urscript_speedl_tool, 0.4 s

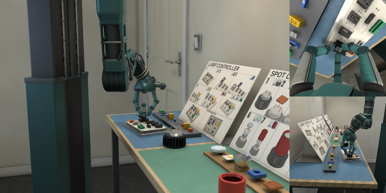R -1 320 1458, 0 100 0, -91 0 -41, 23, tips 0 -18 150, 18 10 152, -18 10 151. Base. Camera 378, 0 17 99, 100 1 0

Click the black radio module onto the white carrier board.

speedl(in_tool([0.000, -0.001, 0.019, 0.00, 0.00, 0.00]), a=5)
rq_move(240)
set_thumb([0.000, 0.000, 0.000])
set_index([0.000, 0.000, 0.000])
set_middle([0.000, 0.000, 0.000])
set_base([0.000, 0.000, 0.000])
